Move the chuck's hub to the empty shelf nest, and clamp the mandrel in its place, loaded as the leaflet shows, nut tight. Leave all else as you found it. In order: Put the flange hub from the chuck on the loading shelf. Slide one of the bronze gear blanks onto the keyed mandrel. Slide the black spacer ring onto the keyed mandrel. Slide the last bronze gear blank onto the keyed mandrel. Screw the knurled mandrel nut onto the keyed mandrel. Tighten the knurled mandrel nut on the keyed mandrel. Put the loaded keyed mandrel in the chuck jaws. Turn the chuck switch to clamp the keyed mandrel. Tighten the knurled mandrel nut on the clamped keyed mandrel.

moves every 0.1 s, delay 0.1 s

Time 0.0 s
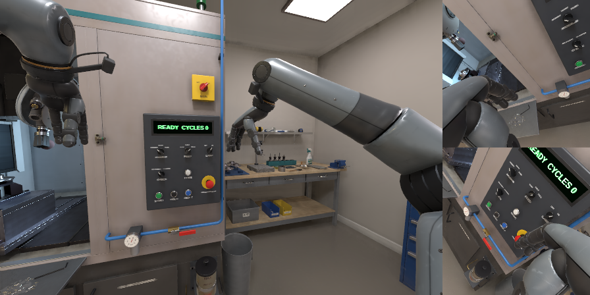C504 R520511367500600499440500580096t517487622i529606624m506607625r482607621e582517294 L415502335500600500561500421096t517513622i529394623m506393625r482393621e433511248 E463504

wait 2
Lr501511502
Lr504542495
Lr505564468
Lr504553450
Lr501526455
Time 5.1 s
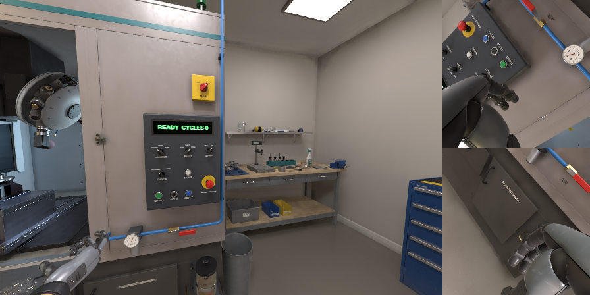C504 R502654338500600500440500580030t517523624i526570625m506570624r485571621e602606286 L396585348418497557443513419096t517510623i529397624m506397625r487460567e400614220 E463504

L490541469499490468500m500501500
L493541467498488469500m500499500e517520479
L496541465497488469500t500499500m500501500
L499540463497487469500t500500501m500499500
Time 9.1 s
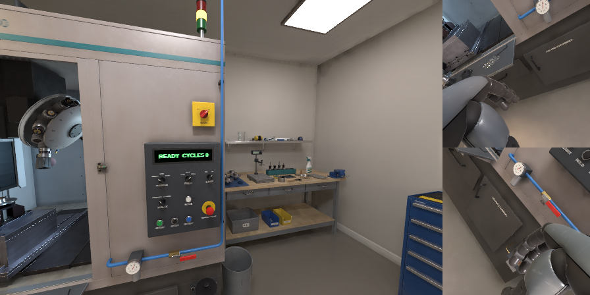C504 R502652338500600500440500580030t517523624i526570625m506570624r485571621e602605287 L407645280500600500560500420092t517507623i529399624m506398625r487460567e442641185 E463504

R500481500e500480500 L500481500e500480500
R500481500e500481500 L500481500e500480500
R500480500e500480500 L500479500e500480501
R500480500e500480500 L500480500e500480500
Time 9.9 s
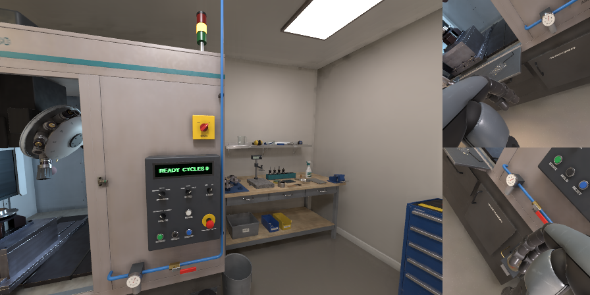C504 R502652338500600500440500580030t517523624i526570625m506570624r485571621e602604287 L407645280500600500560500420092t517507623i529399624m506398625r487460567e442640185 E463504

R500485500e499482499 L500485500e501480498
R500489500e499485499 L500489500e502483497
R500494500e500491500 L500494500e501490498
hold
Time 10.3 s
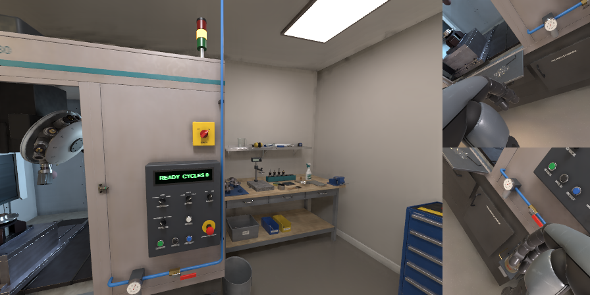C504 R502654338500600500440500580030t517523624i526570625m506570624r485571621e602606286 L407647280500600500560500420092t517507623i529399624m506398625r487460567e443641184 E463504

hold
hold
hold
hold
E513508
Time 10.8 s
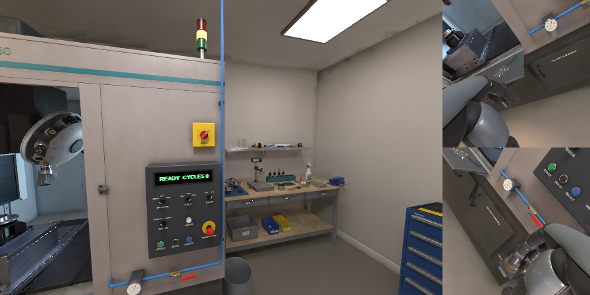C504 R502654338500600500440500580030t517523624i526570625m506570624r485571621e602606286 L407647280500600500560500420092t517507623i529399624m506398625r487460567e443641184 E463504

R500499500 E538524
E571544
E603564
E626578
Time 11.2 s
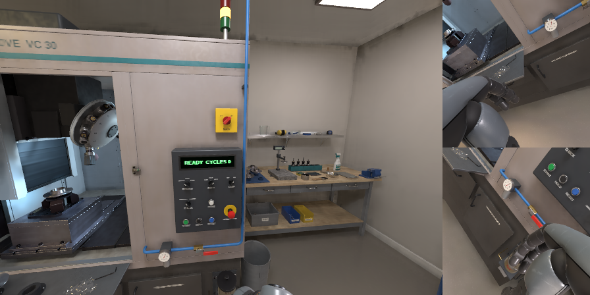C511 R524651336500600500456500590030t517523624i526570625m506570624r485571621e612603266 L420644297500600500544500410092t517507623i529399624m506398625r487460567e436638196 E474511

E636584
E632582
E615571
E585553
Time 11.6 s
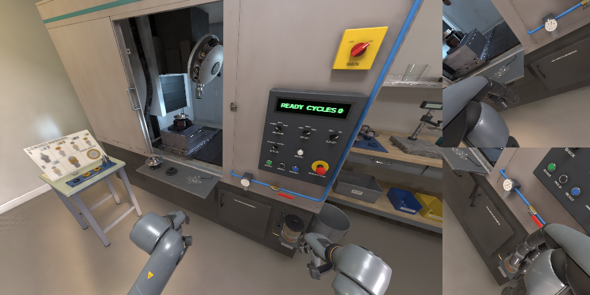C531 R581642306500600500513500599030t517523624i526570625m506570624r485571621e616594199 L472635331500600500487500401092t517507623i529399624m506398625r487460567e430629238 E507532

E550531
hold
hold
hold
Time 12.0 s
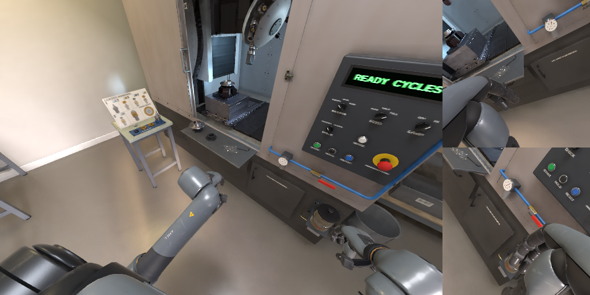C540 R597639287500600500536500593030t517523624i526570625m506570624r485571621e606591175 L497632336500600500465500407092t517507623i529399624m506398625r487460567e435625255 E520540

L499500500
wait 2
B500500501
B501500506
B503500516
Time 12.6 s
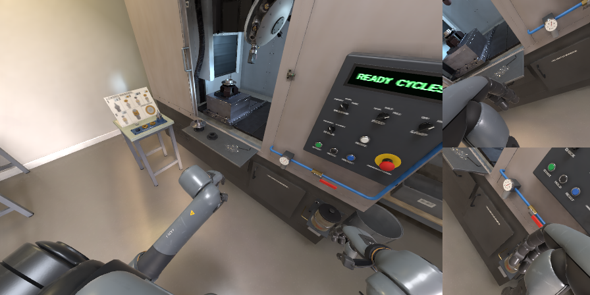C540 R597639287500600500536500593030t517523624i526570625m506570624r485571621e606591175 L497632336500600500464500407092t517507623i529399624m506398625r487460567e435625255 E520540

B505500527
R499500502 B507500538
L499500501 B509500546
L499500501 B510501555
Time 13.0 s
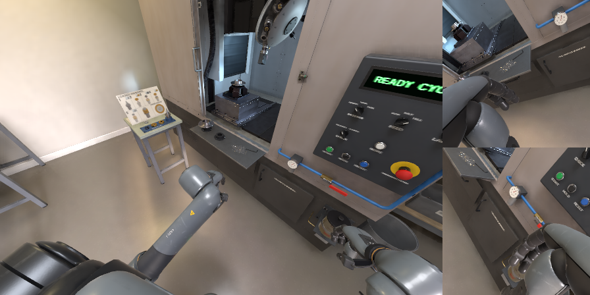C540 R597639287500600500536500593030t517523624i526570625m506570624r485571621e606591175 L497632336500600500464500407092t517507623i529399624m506398625r487460567e435625255 E520540

B512501561
L499500500 B513501567
R499500501 B514501571
B514501576
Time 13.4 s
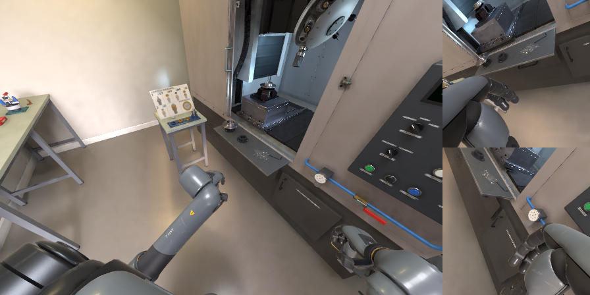C540 R597639287500600500536500593030t517523624i526570625m506570624r485571621e606591175 L497632336500600500464500407092t517507623i529399624m506398625r487460567e435625255 E520540

B515501578
L499500500 B515501579
B515501578
B515501576
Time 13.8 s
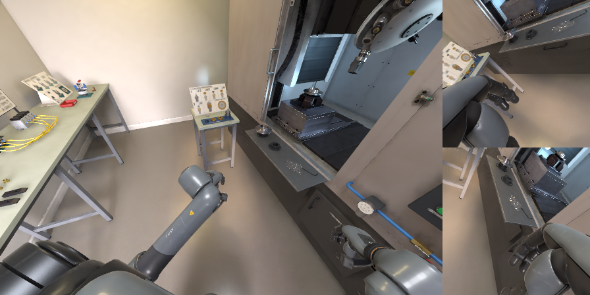C540 R597639287500600500536500593030t517523624i526570625m506570624r485571621e608591179 L497632336500600500464500407092t517507623i529399624m506398625r487460567e434625254 E520540

B514501573
B513501568
B512501562
B511501554
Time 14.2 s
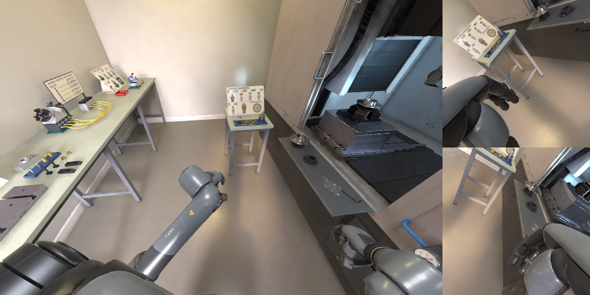C540 R597639287500600500536500593030t517523624i526570625m506570624r485571621e606591175 L497632336500600500464500407092t517507623i529399624m506398625r487460567e434625255 E520540

B509501546
B507501537
L501499499 B505501527
R501499498 B503500517
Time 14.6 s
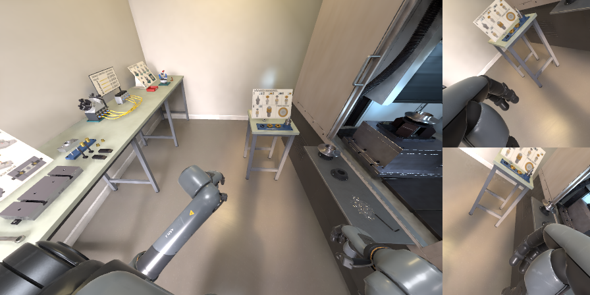C540 R597639287500600500536500593030t517523624i526570625m506570624r485571621e607591176 L497632336500600500464500407092t517507623i529399624m506398625r487460567e434625254 E520540

L501500499
L501500499 B504500501
B510500500
R501501501 B518500500
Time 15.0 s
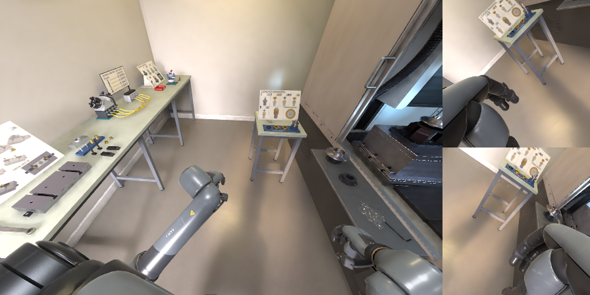C540 R597639287500600500536500593030t517523624i526570625m506570624r485571621e607591175 L497632336500600500464500407092t517507623i529399624m506398625r487460567e435625256 E520540

B526500499
B534500499
B541500499
B547500499
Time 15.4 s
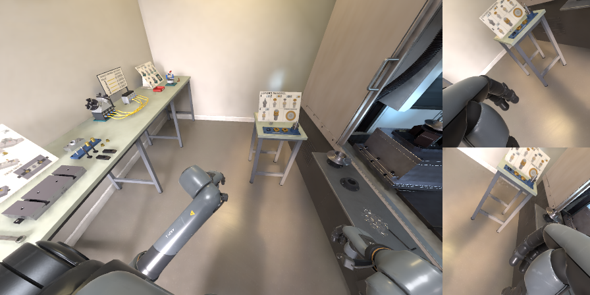C540 R598639287500600500536500593030t517523624i526570625m506570624r485571621e607591175 L497632336500600500464500407092t517507623i529399624m506398625r487460567e435625256 E520540

B552500499
B557500500
B562500500
B565500501
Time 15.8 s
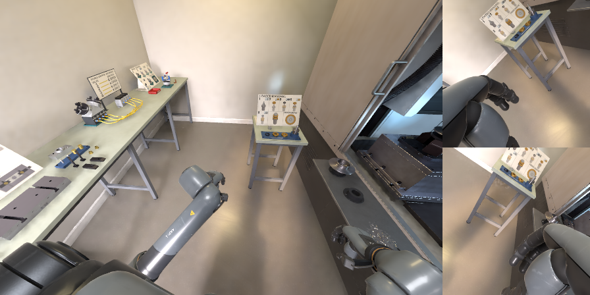C540 R598639287500600500536500593030t517523624i526570625m506570624r485571621e608591179 L497632336500600500464500407092t517507623i529399624m506398625r487460567e436625259 E520540

B567500501
B569500501
B569500501
B569500501
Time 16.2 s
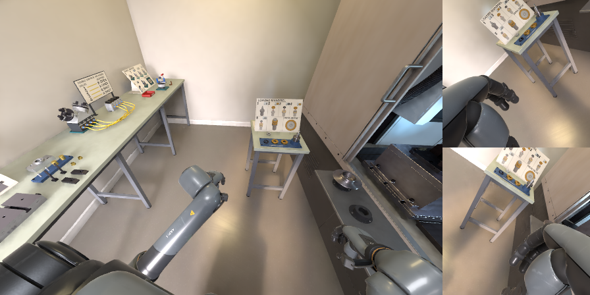C540 R598639287500600500536500593030t517523624i526570625m506570624r485571621e606591175 L497632336500600500464500407092t517507623i529399624m506398625r487460567e435625255 E520540

B568500501
B566500500
B563500500
B559500500
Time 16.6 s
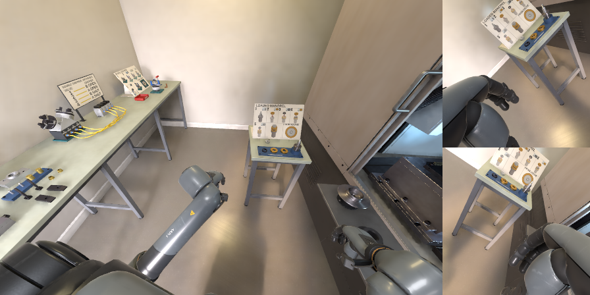C540 R597639287500600500536500593030t517523624i526570625m506570624r485571621e606591174 L497632336500600500464500407092t517507623i529399624m506398625r487460567e435625255 E520540

B554500501
B548500501
B542500501
B536500500
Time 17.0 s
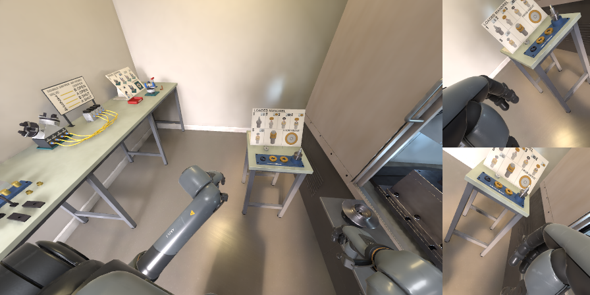C540 R597639287500600500536500593030t517523624i526570625m506570624r485571621e606591174 L497632336500600500464500407092t517507623i529399624m506398625r487460567e434625255 E520540

B529500500
B521500500
R499499498 B514500500
hold
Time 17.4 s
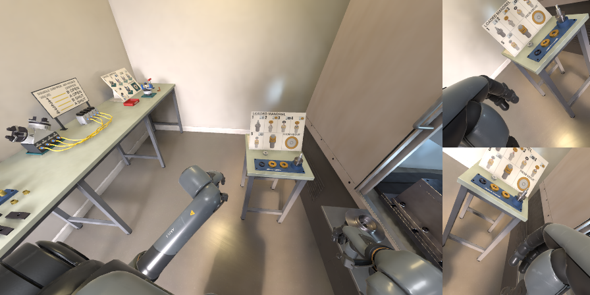C540 R597639286500600500536500593030t517523624i526570625m506570624r485571621e606591174 L497632336500600500464500407092t517507623i529399624m506398625r487460567e434625254 E520540

hold
hold
hold
hold
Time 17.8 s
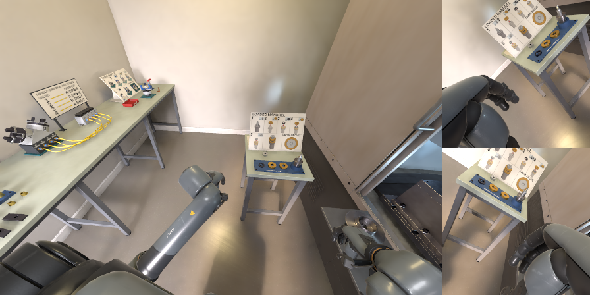C540 R597639287500600500536500593030t517523624i526570625m506570624r485571621e606591175 L497632336500600500464500407092t517507623i529399624m506398625r487460567e435625256 E520540

hold
B501500498
B505500493
B511500484
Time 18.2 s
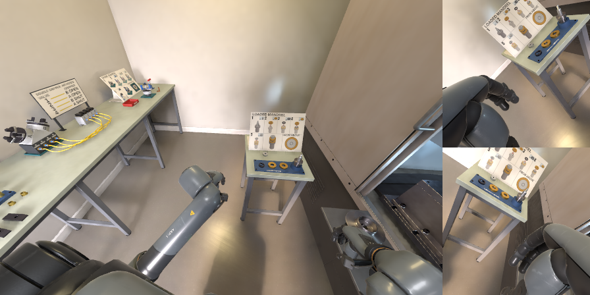C540 R597639287500600500536500593030t517523624i526570625m506570624r485571621e606591175 L497632336500600500464500407092t517507623i529399624m506398625r487460567e435625256 E520540

B516500474
B522499465
R502501501 L502501502 B528499458
B533499452
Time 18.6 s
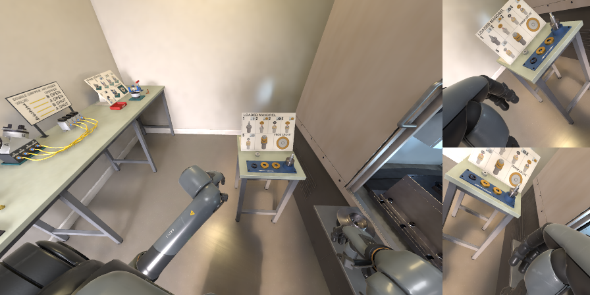C540 R598639287500600500536500593030t517523624i526570625m506570624r485571621e607591175 L497632336500600500464500407092t517507623i529399624m506398625r487460567e435625255 E520540

B537498446
L501500500 B541498438
R501501500 B545497433
L502500501 B548497429
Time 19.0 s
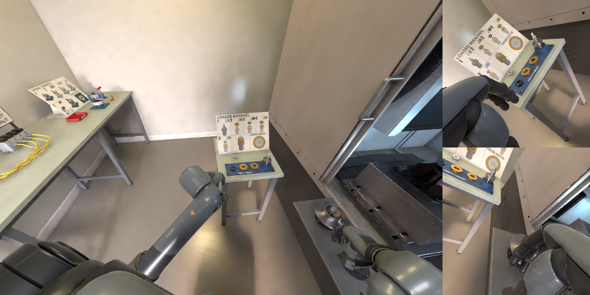C540 R598639287500600500536500593030t517523624i526570625m506570624r485571621e606591174 L498632336500600500464500407092t517507623i529399624m506398625r487460567e437625260 E520540

B551496425
R501500500 B553496423
B554496421
B555496421
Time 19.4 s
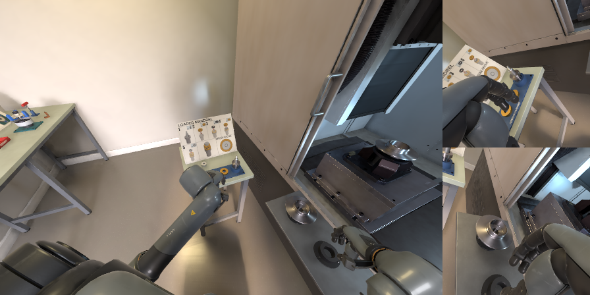C540 R598639286500600500536500593030t517523624i526570625m506570624r485571621e607590174 L498632336500600500464500407092t517507623i529399624m506398625r487460567e435625255 E520540

B555495420
B554495420
B553495424
B552496428
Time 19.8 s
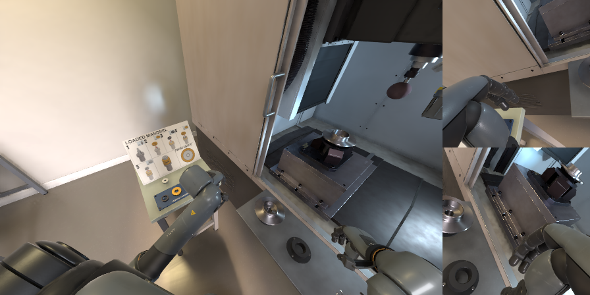C540 R598639286500600500536500593030t517523624i526570625m506570624r485571621e606590173 L498632336500600500464500407092t517507623i529399624m506398625r487460567e438625260 E520540

B549496431
B546496434
B542497440
B538497447
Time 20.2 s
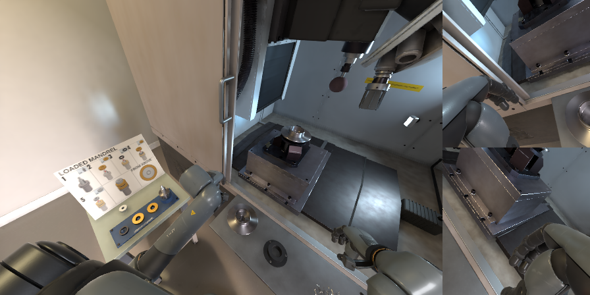C540 R598639286500600500536500593030t517523624i526570625m506570624r485571621e606590174 L498632336500600500464500407092t517507623i529399624m506398625r487460567e435625255 E520540

B534498452
B529498459
B524498467
R499499500 L498499498 B519499474
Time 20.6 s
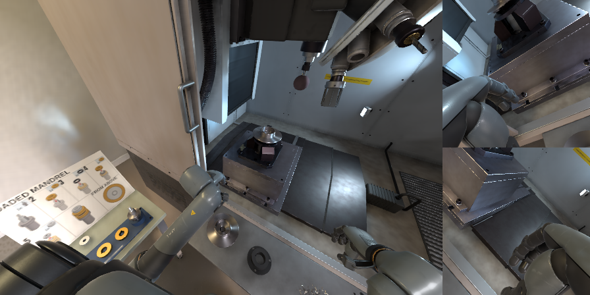C540 R598639286500600500536500593030t517523624i526570625m506570624r485571621e606590174 L498632336500600500464500407092t517507623i529399624m506398625r487460567e435625255 E520540

B513499483
L498500499 B506499491
hold
R498499498
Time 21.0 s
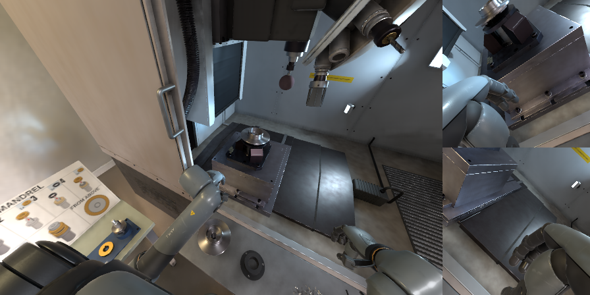C540 R597639286500600500536500593030t517523624i526570625m506570624r485571621e606591174 L497632336500600500464500407092t517507623i529399624m506398625r487460567e434625255 E520540

hold
hold
hold
hold
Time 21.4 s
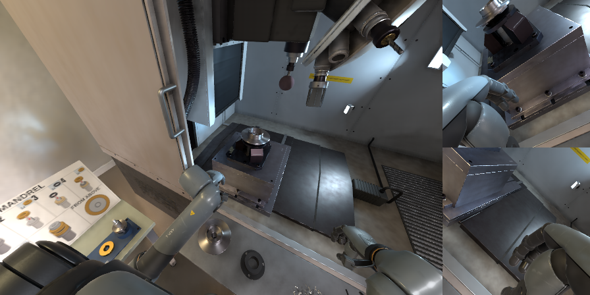C540 R597639287500600500536500593030t517523624i526570625m506570624r485571621e606591175 L497632336500600500464500407092t517507623i529399624m506398625r487460567e435625255 E520540

hold
hold
hold
hold
